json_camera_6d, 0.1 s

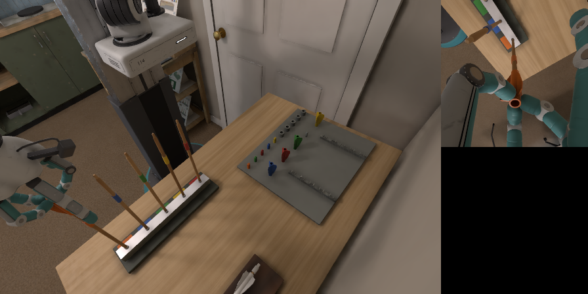R -313 99 422, 11 64 76, -67 61 -41, 9, tips 0 -12 132, 92 -30 144, 8 11 132, -8 11 133, -93 -30 143. Base. Camera 718, -11 -64 -76
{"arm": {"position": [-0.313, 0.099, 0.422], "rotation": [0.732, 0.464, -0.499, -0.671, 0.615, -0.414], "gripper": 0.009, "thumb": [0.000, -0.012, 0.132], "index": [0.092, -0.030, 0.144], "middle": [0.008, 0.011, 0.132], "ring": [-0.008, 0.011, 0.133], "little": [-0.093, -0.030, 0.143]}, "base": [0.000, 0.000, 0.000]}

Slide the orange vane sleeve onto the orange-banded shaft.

{"arm": {"position": [-0.312, 0.113, 0.443], "rotation": [0.732, 0.463, -0.499, -0.671, 0.614, -0.414], "gripper": 0.000, "thumb": [0.000, -0.008, 0.130], "index": [0.093, -0.030, 0.143], "middle": [0.005, 0.009, 0.130], "ring": [-0.004, 0.008, 0.130], "little": [-0.092, -0.030, 0.143]}, "base": [0.000, 0.000, 0.000]}
